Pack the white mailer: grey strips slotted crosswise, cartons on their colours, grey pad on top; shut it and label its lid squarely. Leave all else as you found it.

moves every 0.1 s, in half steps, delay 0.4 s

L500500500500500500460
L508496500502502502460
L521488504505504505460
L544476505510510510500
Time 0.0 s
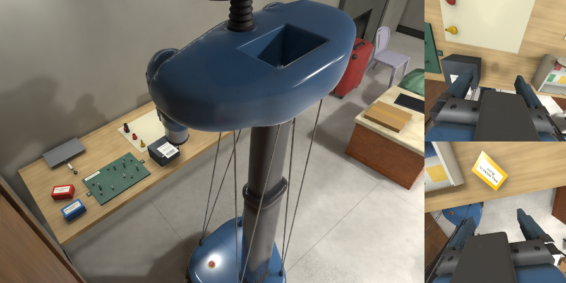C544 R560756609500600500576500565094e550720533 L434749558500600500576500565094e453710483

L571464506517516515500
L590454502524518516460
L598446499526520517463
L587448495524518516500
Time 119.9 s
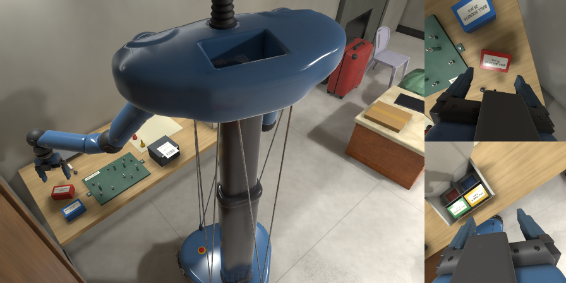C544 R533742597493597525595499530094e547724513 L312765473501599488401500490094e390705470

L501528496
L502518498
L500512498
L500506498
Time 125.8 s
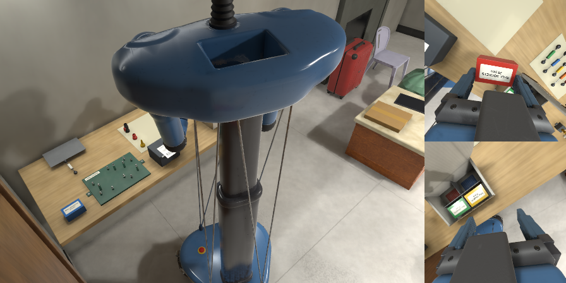C544 R533742597493597525595499530094e547724513 L457748569489597521536484592085e450723484

L555526601487530505500
L552520598487530505500
L545510579490526502500
L532504555492520502500
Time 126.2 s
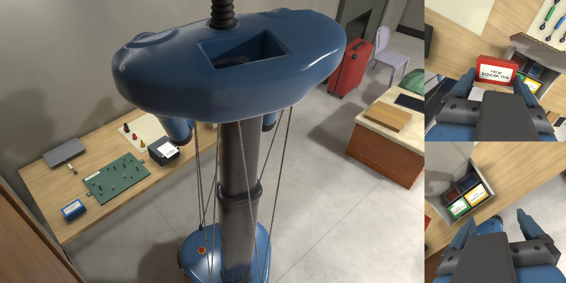C544 R533742597493597525595499530094e547724513 L474753581492598517559491580085e457718498

L517500531496512501500
L507498513
hold
hold
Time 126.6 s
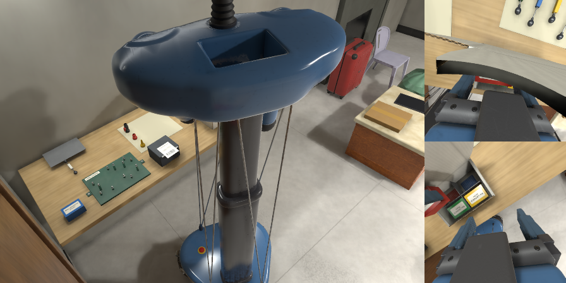C544 R534742597493597525595499530094e547724513 L485756598492599510574500567085e464706517

hold
hold
hold
L496504501500502500500
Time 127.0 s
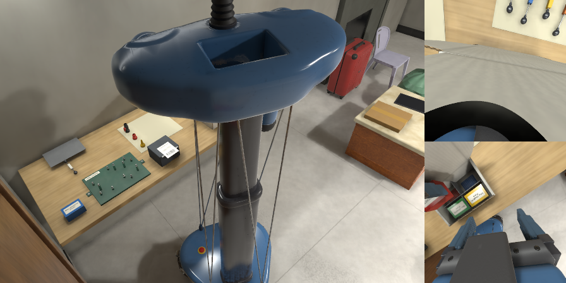C544 R533742597493597525595499530094e547724513 L485756600492599510575500566085e465704519

L495512503
L493524506
L491534506
L493542504
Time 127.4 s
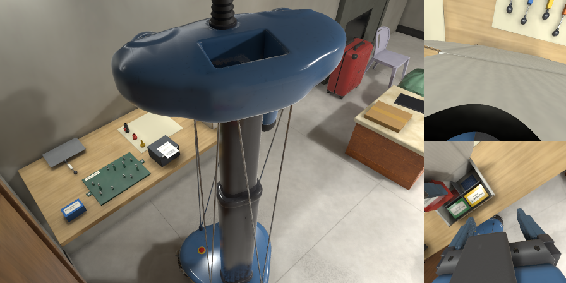C544 R533742597493597525595499530094e547724513 L485757600492599510576500566085e465704519

L495548503
L498546502500500500500
L500540500
L500530498
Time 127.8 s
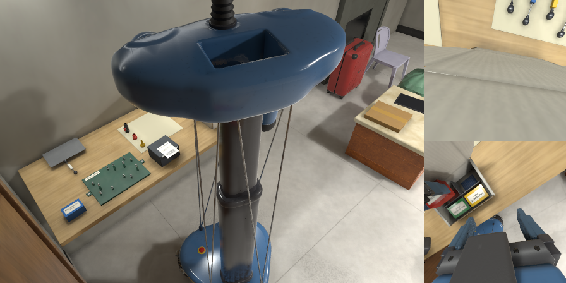C544 R533742597493597525595499530094e547724513 L484764601492599510576500565085e464704519

L500520498500500500500
L500510500
L500504500500500500505
L500502500
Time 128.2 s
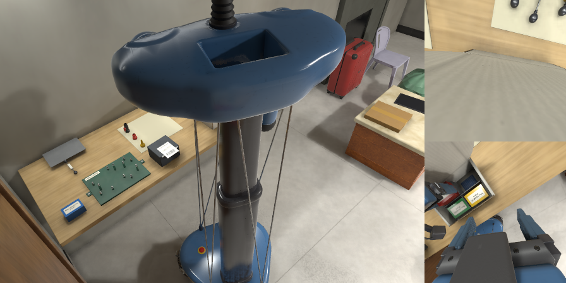C544 R533742597493597525595499530094e547724513 L483773602492599509576500565085e464703521

L500500500
hold
hold
hold
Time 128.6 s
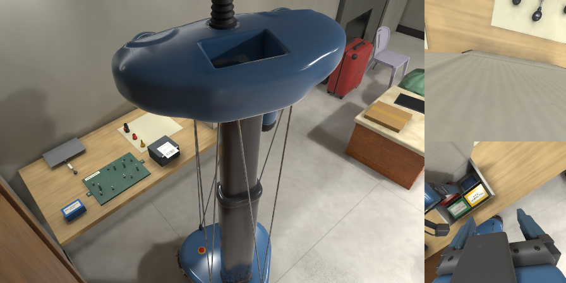C544 R533742597493597525595499530094e547724513 L483775602492599509576500565085e465702521

L500492500
L502482498
L503464495
R498498498 L505448493500500500504
R490490492504502501500 L505436487500502500500
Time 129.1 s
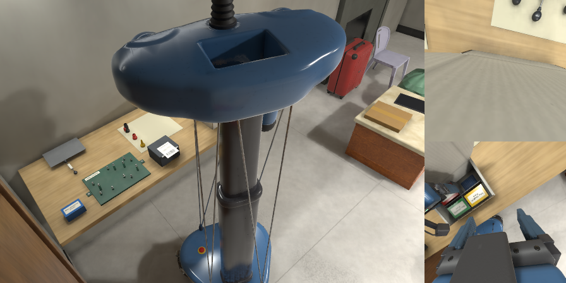C544 R533742597493597525595499530094e547724513 L483775602492599509576500565090e465702521

R478480484511502504500 L500432478500506500500
R463462469518500507500 L480438463500516500500
R450446457524500507500 L457452449502526498500
R448444453524500509500 L432468436504538497500
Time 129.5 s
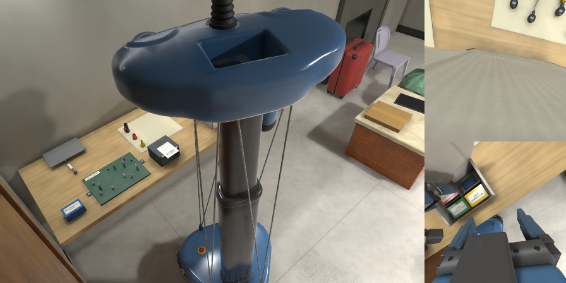C544 R533742597493597525595499530094e547724512 L484766601492599510576500565090e464705518

R455448458522500510500 L416480425504546499500
R472466471516500507500 L410490420502550502500
R487482484 L411494422503552504500
R495494495502500502500 L408502431501556504500
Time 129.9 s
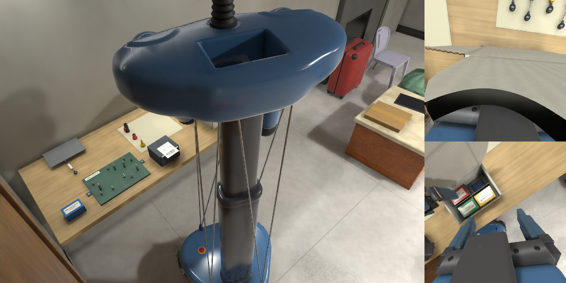C544 R524733589488591539596500529094e548725502 L478753592495599512585498553094e458713507

L408512437497558505500
L413518442495556505500
L422518448495550503500
L441514463495536503500
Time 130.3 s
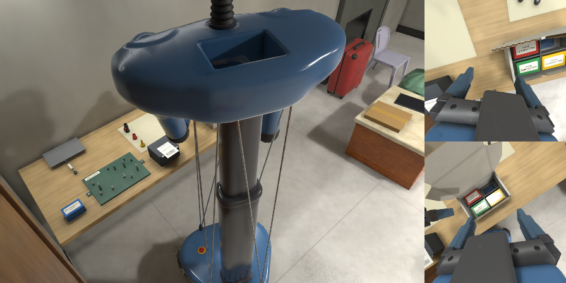C544 R519726584485587548596501529094e549725497 L458751575500599516599498517094e449721489

L464508475496524503500
L483504487498512500500
R502500502 L495502497500504500500
hold
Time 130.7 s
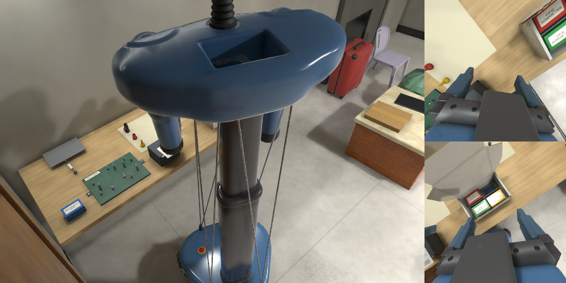C544 R519726584484586548596501529094e549725497 L441754563503599513597500477094e445724480

hold
hold
hold
B500500502
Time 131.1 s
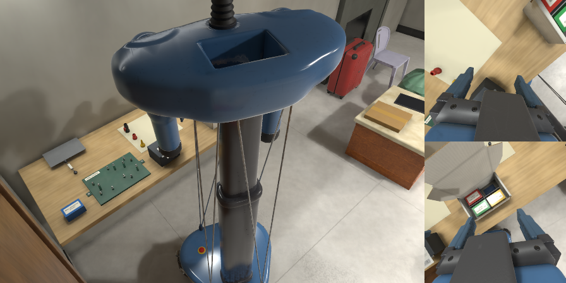C544 R519726584484586548596501529094e549725497 L437755561504599512595500469094e445724479

B501502508
B503505518
B505509527
B507511536
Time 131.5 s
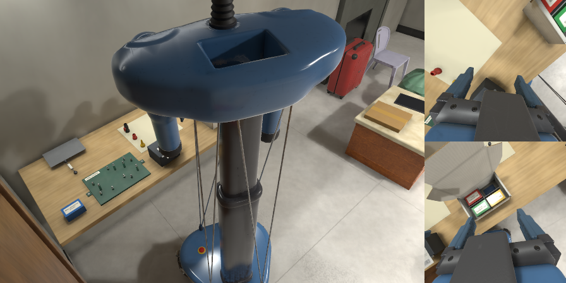C544 R519726584484586548596501529094e549725497 L437755561504599512595500469094e445724479

B508514544
B509516552
B509518558
B510519564
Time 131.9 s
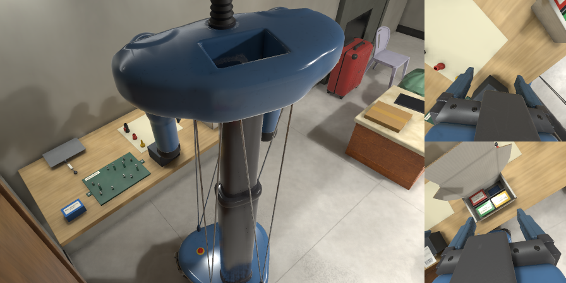C544 R509726585481586547594501535094e542725501 L429755557503599512597500475094e440724475

B511521569
B512523574
B512524577
B512524579
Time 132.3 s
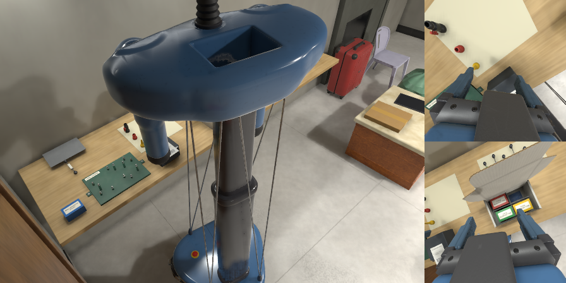C544 R479726586474586543586501550094e526725509 L405755545501599512600500492094e429724465

B512524579
B512525579
B512525579
B512523576
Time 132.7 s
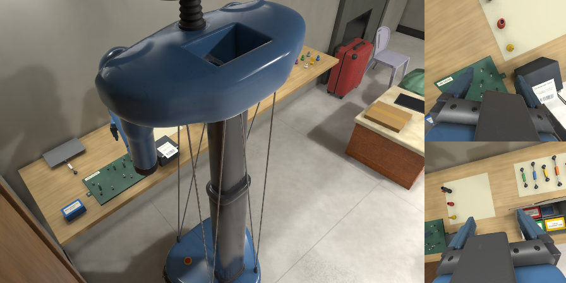C544 R439726578465586536573501569094e502725514 L377755521498599512599500515094e419724449

B511522572
B511521567
B510519562
B509516556
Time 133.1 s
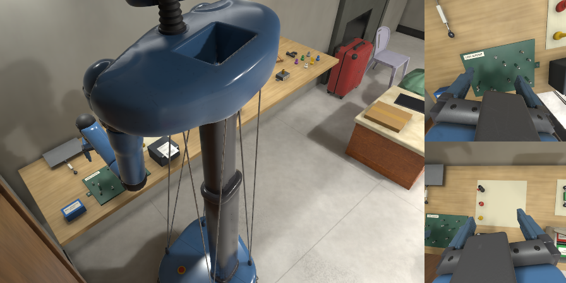C544 R401726560457586526554501584094e477725513 L354755490495599511592500539094e412724430

B508514549
B507512542
B506510533
B504508524
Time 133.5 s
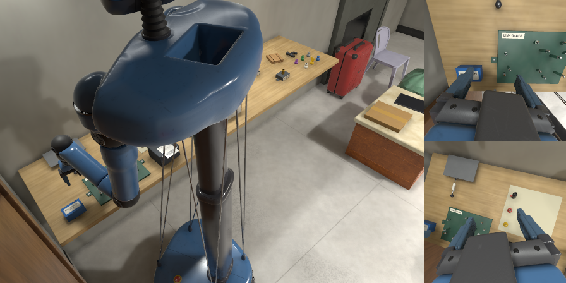C544 R372726539453587517536501593094e458725509 L341755460493599510583500556094e410724414

B503505515
hold
hold
hold
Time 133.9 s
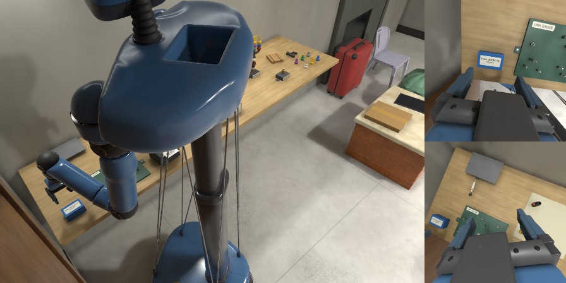C544 R358726523451586511524501597094e448725504 L336755442492599509575500566094e410724405

hold
hold
hold
L499512496
